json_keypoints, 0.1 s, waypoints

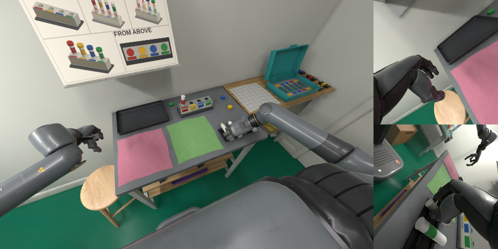R 394 -393 835, 36 0 -93, 2 100 0, 16, tips 17 31 123, 25 65 124, 6 63 124, -13 40 65. L 533 218 921, 0 0 -100, -100 -1 0, 48, tips 17 -15 124, 26 -79 125, 6 -79 124, -13 -40 67. Base. Head -22 51. Camera 121 -29 1411, 58 -24 -78, -37 -93 0
{"right": {"points": [350.5, -392.6, 947.1, 393.7, -411.1, 835.2, 394.3, -375.2, 835.3], "thumb": [16.6, 31.2, 122.8], "index": [25.1, 64.6, 124.1], "middle": [5.6, 62.7, 124.2], "ring": [-13.1, 40.1, 64.6]}, "left": {"points": [533.3, 218.4, 1040.6, 499.1, 218.2, 920.7, 566.8, 218.8, 920.4], "thumb": [17.0, -14.7, 123.5], "index": [26.5, -79.0, 124.7], "middle": [5.6, -78.9, 124.4], "ring": [-13.1, -40.2, 67.0]}, "base": [0.0, 0.0, 0.000], "head": [-0.384, 0.892]}

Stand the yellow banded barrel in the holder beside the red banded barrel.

{"right": {"points": [350.1, -393.3, 976.8, 393.8, -402.9, 865.0, 394.2, -382.9, 865.2], "thumb": [20.6, 60.2, 110.6], "index": [24.1, 50.6, 119.2], "middle": [5.6, 48.1, 117.4], "ring": [-13.2, 40.1, 60.8]}, "left": {"points": [534.0, 218.7, 1040.5, 499.7, 218.8, 920.5, 568.1, 218.8, 920.5], "thumb": [17.1, -13.9, 123.5], "index": [26.4, -78.7, 124.7], "middle": [5.6, -78.4, 124.4], "ring": [-12.9, -40.2, 66.8]}, "head": [-0.379, 0.890]}
